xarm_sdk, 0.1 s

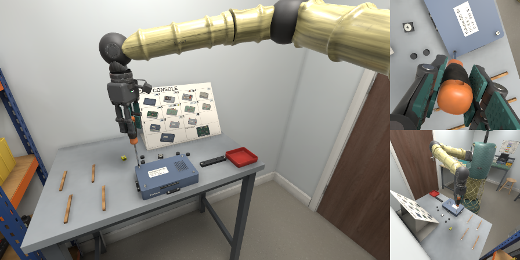R 839 -176 219, -1 -2 -100, -41 91 -2, 31. Base. Camera 329 110 472, 57 -70 -44, -77 -63 1
arm.set_servo_cartesian([838.6, -176.0, 218.8, -179.0, -0.9, -156.0])
arm.set_gripper_position(234)
base.move(0.0, 0.0, 0.0)

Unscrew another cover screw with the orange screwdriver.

arm.set_servo_cartesian([838.8, -176.5, 214.5, -179.4, -0.5, -150.0])
arm.set_gripper_position(164)
